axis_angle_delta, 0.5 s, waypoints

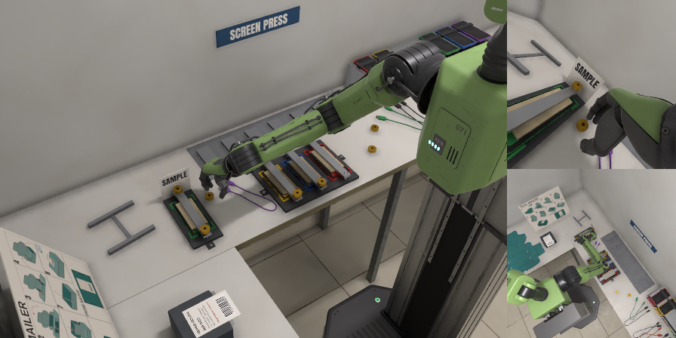R 409 -492 44, 1 -5 -100, 29 -96 5, 37, tips 15 21 124, 24 73 125, 7 73 125, -10 40 65. Base. Camera 836 437 1128, -37 -61 -70, -85 52 -1

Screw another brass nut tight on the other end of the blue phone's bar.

position: 1.4 -1.4 -0.6; rotation: 0.26 0.10 -0.96 7.1; thumb: 0.0 0.1 0.0; index: 0.0 0.0 0.0; middle: 0.0 0.0 0.0; ring: 0.0 0.0 -0.1
base: 0.0 0.0 0.0
